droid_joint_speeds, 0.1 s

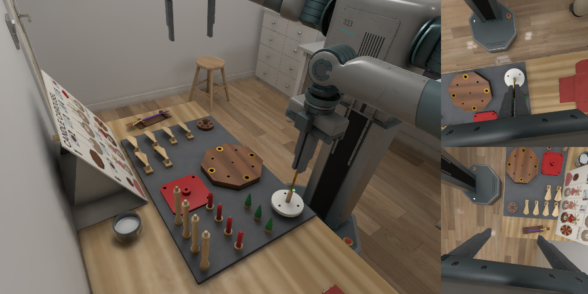R joints 107 60 -83 109 -74 107 -34, 525 -359 344, 0 0 -100, 100 -6 0, 128. L joints 90 44 -87 123 -89 92 -100, 500 186 176, 0 0 -100, -1 100 0, 5. Torso joints 753. Base. Camera 952 495 622, -44 -65 -62, -85 52 6

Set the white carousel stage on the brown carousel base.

[0.00, 0.00, 0.00, 0.00, 0.00, 0.00, 0.00, 0.00, 0.12, -0.01, 0.09, -0.01, 0.17, 0.09, 0.00, 1.00, 0.000, 0.000, 0.000, 0.00]
